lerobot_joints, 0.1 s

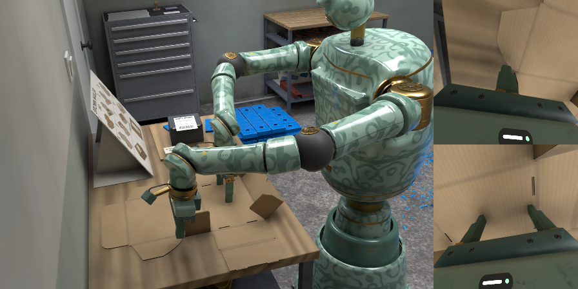R joints 102 5 -109 82 116 -84 101, 500 16 15, 6 0 -100, 0 -100 0, 90. L joints 97 22 -98 51 119 -88 53, 668 209 42, 13 -6 -99, -2 -100 6, 0. Torso joints 286. Base. Camera 758 1082 736, -20 -87 -46, -97 25 -6
{"right_j1.pos": 102.1, "right_j2.pos": 5.3, "right_j3.pos": -108.8, "right_j4.pos": 82.4, "right_j5.pos": 115.9, "right_j6.pos": -84.3, "right_j7.pos": 101.4, "right_grip.pos": 82, "left_j1.pos": 97.1, "left_j2.pos": 22.3, "left_j3.pos": -98.0, "left_j4.pos": 51.0, "left_j5.pos": 119.3, "left_j6.pos": -87.5, "left_j7.pos": 53.4, "left_grip.pos": 0, "t1.pos": 285.5, "forward.pos": 0.0, "left.pos": 0.0, "turn_left.pos": 0.0}

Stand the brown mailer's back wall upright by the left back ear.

{"right_j1.pos": 100.7, "right_j2.pos": 5.4, "right_j3.pos": -109.1, "right_j4.pos": 82.2, "right_j5.pos": 114.5, "right_j6.pos": -83.2, "right_j7.pos": 100.5, "right_grip.pos": 82, "left_j1.pos": 96.3, "left_j2.pos": 16.7, "left_j3.pos": -99.0, "left_j4.pos": 45.8, "left_j5.pos": 118.2, "left_j6.pos": -88.8, "left_j7.pos": 55.1, "left_grip.pos": 0, "t1.pos": 284.7, "forward.pos": 0.0, "left.pos": 0.0, "turn_left.pos": 0.0}
